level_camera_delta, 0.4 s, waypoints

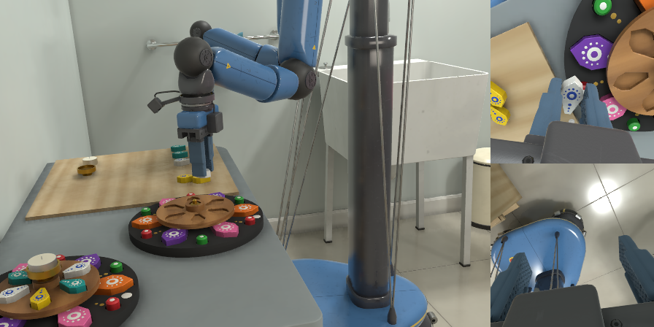R -153 328 1831, 0 100 0, 14 0 99, 94. L -106 328 1040, 0 100 0, -37 0 -93, 23. Base. Camera 1207, -2 30 95, 100 6 0

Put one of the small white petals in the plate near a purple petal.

R500500500 L518500451500424499491 B500500500
